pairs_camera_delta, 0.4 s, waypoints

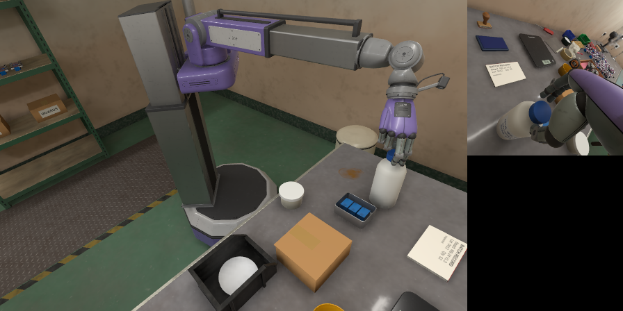R 418 -7 672, 14 77 63, -33 63 -70, 49, tips 14 16 122, 24 79 123, 6 81 123, -8 30 72, -18 31 64. Camera 650, -14 -77 -62

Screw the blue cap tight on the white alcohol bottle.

position x=+0 y=+0 z=+1 rotation rx=-7.8 ry=-40.0 rz=-33.1 grip=-2 thumb thumb_x=+0 thumb_y=+0 thumb_z=+0 index index_x=+0 index_y=-1 index_z=+0 middle middle_x=+0 middle_y=-1 middle_z=+0 ring ring_x=+0 ring_y=+1 ring_z=+4 little little_x=+0 little_y=+0 little_z=+4
